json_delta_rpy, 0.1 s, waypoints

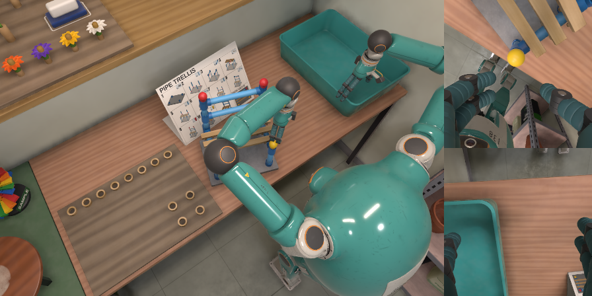R 375 -342 1099, 0 0 -100, 0 100 0, 126, tips 0 -75 146, 12 74 147, -12 74 147. L 382 28 1109, -2 -2 -100, 52 -86 0, 49, tips 0 33 145, 12 -32 146, -12 -33 146. Base. Camera -20 517 2093, 41 -25 -88, -56 -83 -3

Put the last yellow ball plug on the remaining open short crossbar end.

{"right": {"position": {"x": -0.2, "y": 0.2, "z": 0.2}, "rotation": {"roll": -0.3, "pitch": -0.2, "yaw": -0.1}}, "left": {"position": {"x": -5.6, "y": -4.5, "z": 23.0}, "rotation": {"roll": 0.3, "pitch": 0.1, "yaw": 0.0}, "thumb": {"thumb_x": 0.0, "thumb_y": 0.1, "thumb_z": 0.0}, "index": {"index_x": 0.0, "index_y": -1.0, "index_z": -0.1}, "middle": {"middle_x": 0.0, "middle_y": -0.1, "middle_z": -0.1}}, "base": {"forward": 0.4, "left": -0.2, "turn_left": 0.0}}
